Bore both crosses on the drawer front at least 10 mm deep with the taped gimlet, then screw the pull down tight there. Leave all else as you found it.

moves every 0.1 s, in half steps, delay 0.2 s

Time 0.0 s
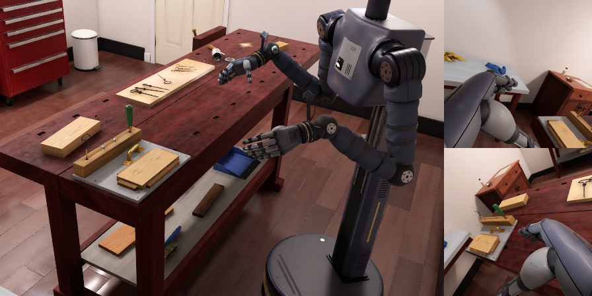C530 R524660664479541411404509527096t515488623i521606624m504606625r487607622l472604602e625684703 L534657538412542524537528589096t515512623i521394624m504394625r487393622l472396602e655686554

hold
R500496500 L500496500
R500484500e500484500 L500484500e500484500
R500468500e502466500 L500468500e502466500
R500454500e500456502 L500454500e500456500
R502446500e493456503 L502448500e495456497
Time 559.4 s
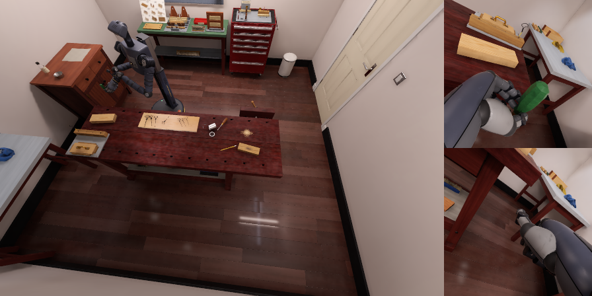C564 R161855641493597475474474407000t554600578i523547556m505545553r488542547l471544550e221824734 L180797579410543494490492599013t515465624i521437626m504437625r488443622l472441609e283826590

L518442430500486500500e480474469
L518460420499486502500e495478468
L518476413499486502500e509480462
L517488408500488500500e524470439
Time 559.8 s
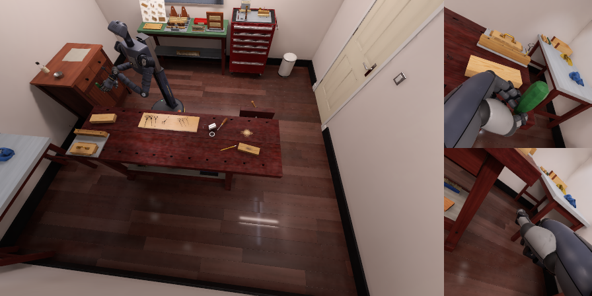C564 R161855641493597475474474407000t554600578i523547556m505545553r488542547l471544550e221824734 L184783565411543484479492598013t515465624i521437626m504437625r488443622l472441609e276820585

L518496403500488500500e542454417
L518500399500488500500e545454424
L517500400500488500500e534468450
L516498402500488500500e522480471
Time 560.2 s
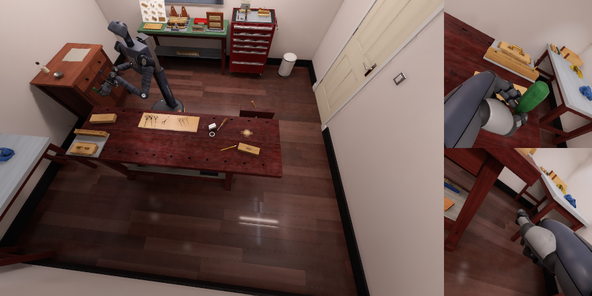C564 R161854641493597475474474407000t554600578i523547556m505545553r488542547l471544550e221824734 L188781544413543476470493595013t515465624i521437626m504437625r488443622l472441609e281813572

L513498403500488500500t500488496i500505499e517482478
L514500401500488500500t499490497i500504499m501508497e514482480
L517500400500488500500t500488496i500505499e511480481
L517500400500488500500t500486495i500506498m501509496e506480480
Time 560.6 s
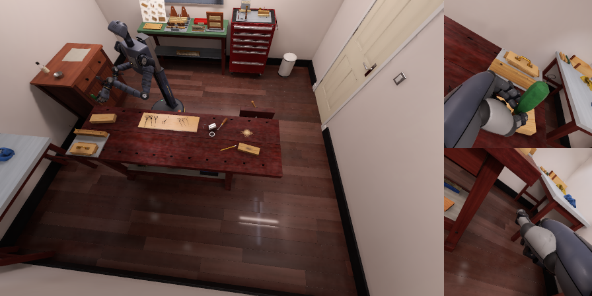C564 R161854641493597475474474407000t554600578i523547556m505545553r488542547l471544550e221824734 L191781522415543469462492592013t515465624i521437626m504437625r488443622l472441609e286808564

L516498402499488502500e504478481
L515498404499488502500e498476482
L515500404500488500500e495472482
L516504402500488500500e492472483
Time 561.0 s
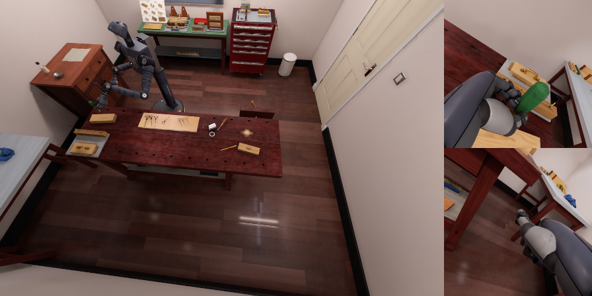C564 R161855641493597475474474407000t554600578i523547556m505545553r488542547l471544550e221824734 L195781500418542461454492589013t515465624i521438625m505437625r488443622l472441609e288803559

L516508402498488499500e489470485
L512516404498490499500e487472487
L511522406500492500500e483470489
L510528410500492500500e478468490
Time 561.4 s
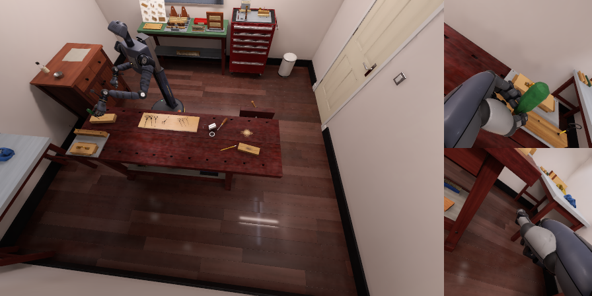C564 R161854641493597475474474407000t554600578i523547556m505545553r488542547l471544550e221824734 L198782479422543455447493584013t515465624i521438625m505437625r488443622l472441609e287797556

L509526416500492500500
L507524432
L505518450500496500500
L503512463
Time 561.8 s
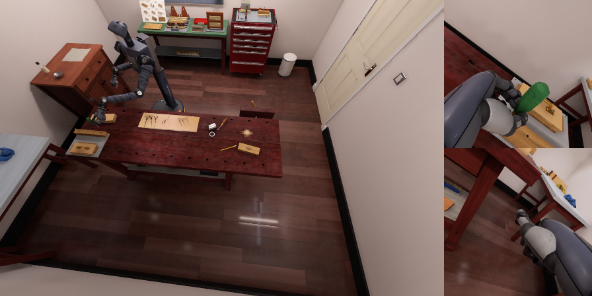C564 R161854641493597475474474407000t554600578i523547556m505545553r488542547l471544550e222823734 L200788459424543451443492582013t515465624i521438625m505437625r488443622l472441609e282790553

L501506474
L501504488t501488496i500504499m500508497
Lt501491497i500502499m500507497
hold
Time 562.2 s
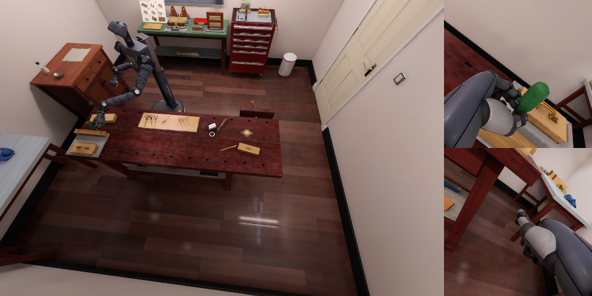C564 R161855641493597475474474407000t554600578i523547556m505545553r488542547l471544550e222823734 L201791452425543450442492581013t515465624i521438625m505437625r488443622l472441609e278785552

L500500500500498500500
L500500500
hold
hold
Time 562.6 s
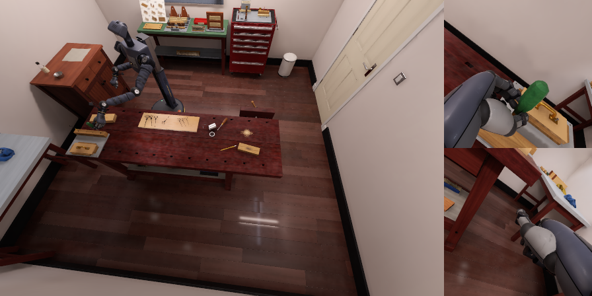C564 R161854641493597475474474407000t554600578i523547556m505545553r488542547l471544550e222824734 L201791452425543449441492580014t516466624i521437625m504437625r488443622l472441609e278784552

hold
L503498499
hold
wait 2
L497508501495500494500
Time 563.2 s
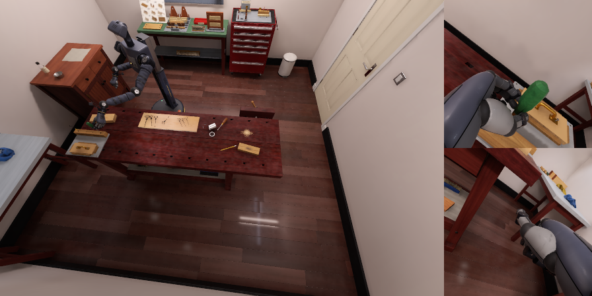C564 R161854641493597475474474407000t554600578i523547556m505545553r488542547l471544550e221824734 L201791452425543449441492580014t516466624i521437625m504437625r488443622l472441609e278784552

L493516500492502490500
L493520500496502492500
L497516501t499490497
hold
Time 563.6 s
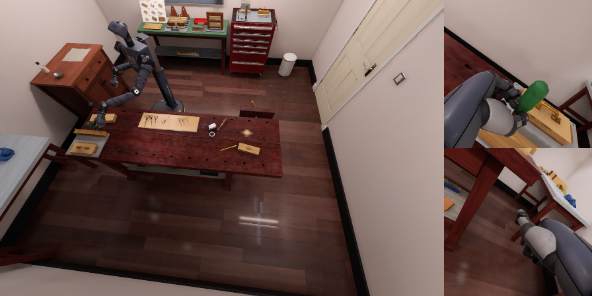C564 R161854641493597475474474407000t554600578i523547556m505545553r488542547l471544550e221824734 L200793451427544448441497581014t516466624i521437625m504437625r488443622l472441609e277784553

L502504501
L500506500
L500512500
L500514500
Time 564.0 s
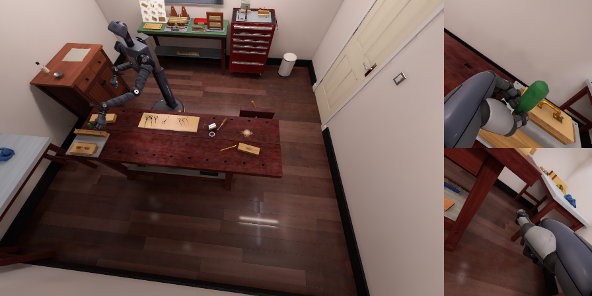C564 R161854641493597475474474407000t554600578i523547556m505545553r488542547l471544550e221823734 L200795451427545448441498581014t516465624i521437625m504437625r488443622l472441609e277785553

L500514500
L500508500
hold
hold
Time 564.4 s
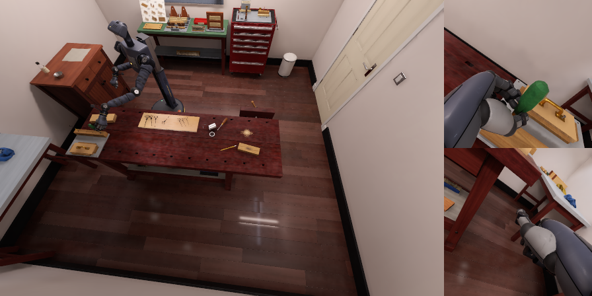C564 R161854641493597475474474407000t554600578i523547556m505545553r488542547l471544550e221824734 L200798451427545448441498581014t516465624i521437625m504437625r488443622l472441609e276786554

L502508501
L502514501
L500518500
L500516500
L500512500
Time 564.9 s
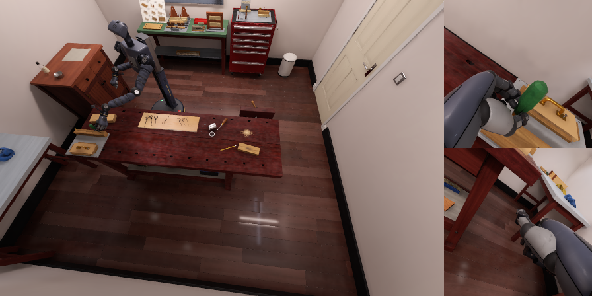C564 R161854641493597475474474407000t554600578i523547556m505545553r488542547l471544550e221824734 L200800451427545448441498581014t516466624i521437625m504437625r488443622l472441609e276787554

hold
hold
L502498501
hold
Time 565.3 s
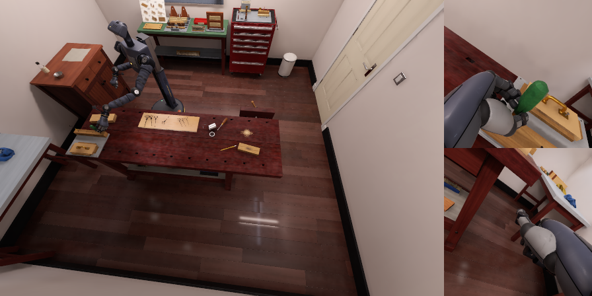C564 R161854641493597475474474407000t554600578i523547556m505545553r488542547l471544550e221824734 L200802451427545448441498581014t516466624i521437625m504437625r488443622l472441609e276787555

hold
L500508500
L500516500
L500520500
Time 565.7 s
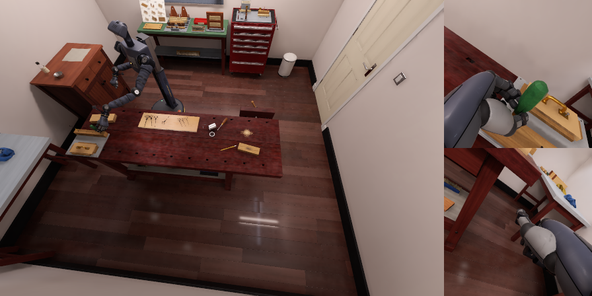C564 R161854641493597475474474407000t554600578i523547556m505545553r488542547l471544550e221824734 L200802451427545448441498581014t516466624i521437625m504437625r488443622l472441609e276787554

L500516500
hold
hold
hold
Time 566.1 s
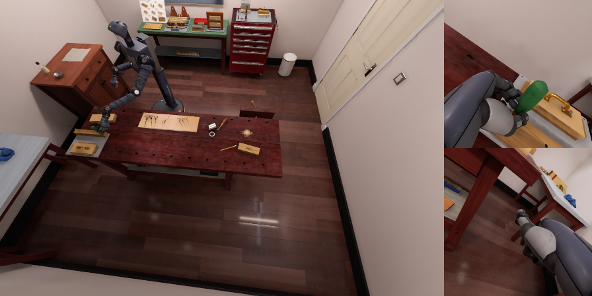C564 R161854641493597475474474407000t554600578i523547556m505545553r488542547l471544550e221824734 L200806451427545448441498581014t516466624i521437625m504437625r488443622l472441609e275788555

hold
Lt498490497
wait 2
Lt499495498i500502500m500503499
Lt501500500i500499500m500501500
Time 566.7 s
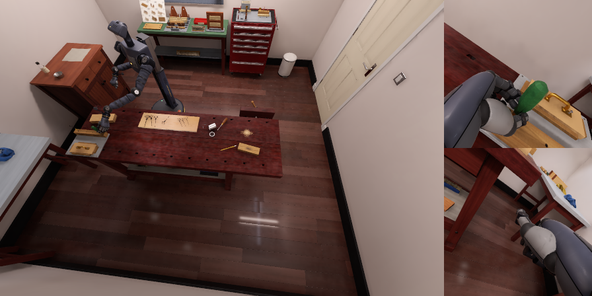C564 R161854641493597475474474407000t554600578i523547556m505545553r488542547l471544550e221824734 L200806451427545448441498581014t516466624i521437625m504437625r488443622l472441609e275788555

Lt500501500i500498500m500499500r500498500l500498500
Lt500501500m500498500
hold
hold
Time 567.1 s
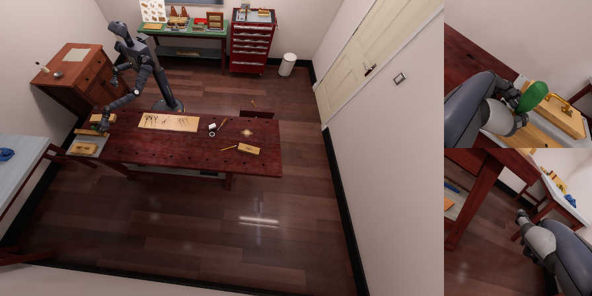C564 R161854641493597475474474407000t554600578i523547556m505545553r488542547l471544550e221824734 L200806451427545448441498581016t516467624i521436625m504436625r488442622l472441609e275788555

Lt500510500i500492500m500493500r500490500l499488500
L500498500t500514500i500488500m500489500r500483500l499484500
L508492506i500490500m500491500l499485500
L523484516t500507500i500496500r500491500l501492500
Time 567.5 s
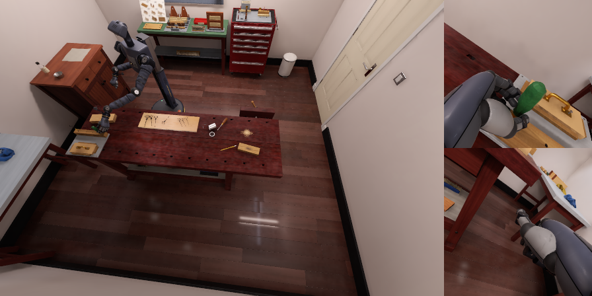C564 R161854641493597475474474407000t554600578i523547556m505545553r488542547l471544550e221823734 L200806451427545448441498581027t515472624i521431625m504431625r488436622l471433610e275788555

L545474530500498500500t500502500i500501500m500499500r500498500l501498500e572540494
L565464547m500501500
L580454557t500497500i499500500r500504500l501504500
L590446564t500486498i500505499m500503499
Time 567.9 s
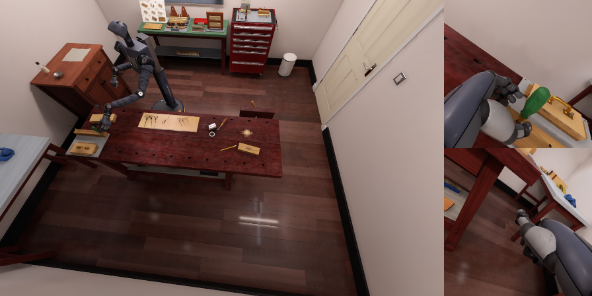C564 R161855641493597475474474407000t554600578i523547556m505545553r488542547l471544550e221824734 L207802456427545448441498580042t515482624i521424625m504424625r487424622l472422610e283793554

L582448575500504500500t500497500i500503500m500503500l500501500e602526507
L562460586500506500500t500498500i500504500m500505500r500503500l500503500e590520510
L533478600501510498500t500501501i500503500r500504500l500504500e569520516
L503494613499514497500i500504500m500504500e547524523
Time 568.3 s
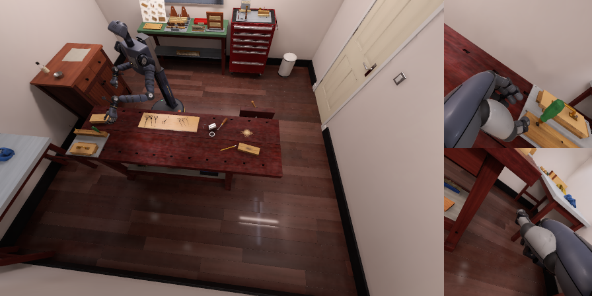C564 R161854641493597475474474407000t554600578i523547556m505545553r488542547l471544550e221824734 L224791471427545448442498581032t515474623i521428625m504427625r488428622l472425610e305801555

L483504624499518497500t500498500i500504500m500504500r500504500l500504500e532526524
L478508628501518498500t500499500i500500501m500501500e523526523
L480508629501518498500t501487497i500505499m500503499r500503500l500504500e514526522
L480508629501518498500t500499500i500503500m500503500e507524522
